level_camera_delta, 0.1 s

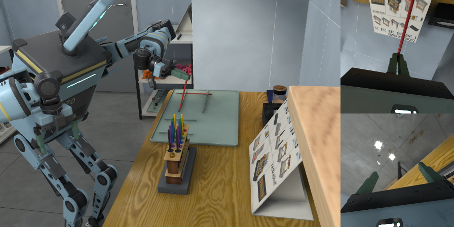R -401 571 965, 0 100 0, 71 0 70, 110. L 42 461 1244, 85 25 -46, 47 4 88, 6. Base. Camera 804, -2 45 90, 100 5 0

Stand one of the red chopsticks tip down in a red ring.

R500500500 L487505454493503484494
